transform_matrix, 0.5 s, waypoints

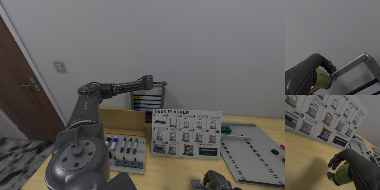R 410 31 82, 1 1 -100, 91 42 1, 11, tips 15 34 125, 24 60 125, 6 60 125, -10 40 66, -21 39 60. L 560 610 320, 37 41 -83, -54 -63 -55, 0, tips 15 -40 123, 24 -53 125, 6 -53 125, -10 -43 56, -22 -42 51. Base. Head 52 32. Camera 77 74 675, 52 67 -53, 79 -61 0
right matrix: -0.425 0.905 0.005 0.410 0.905 0.425 0.005 0.031 0.002 0.007 -1.000 0.082; gripper: 0.011; thumb: 0.015 0.034 0.125; index: 0.024 0.060 0.125; middle: 0.006 0.060 0.125; ring: -0.010 0.040 0.066; little: -0.021 0.039 0.060
left matrix: 0.758 -0.539 0.368 0.560 -0.652 -0.634 0.415 0.610 0.010 -0.554 -0.832 0.320; gripper: 0.000; thumb: 0.015 -0.040 0.123; index: 0.024 -0.053 0.125; middle: 0.006 -0.053 0.125; ring: -0.010 -0.043 0.056; little: -0.022 -0.042 0.051
base: 0.000 0.000 0.000
head: 0.915 0.553

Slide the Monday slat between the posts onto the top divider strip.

right matrix: -0.425 0.905 0.005 0.411 0.905 0.425 0.005 0.031 0.002 0.006 -1.000 0.081; thumb: 0.015 0.033 0.125
left matrix: 0.759 -0.627 0.173 0.564 -0.651 -0.734 0.196 0.616 0.004 -0.261 -0.965 0.317; thumb: 0.024 -0.086 0.090; index: 0.016 -0.025 0.108; middle: 0.004 -0.028 0.108; ring: -0.010 -0.042 0.057; little: -0.022 -0.041 0.051
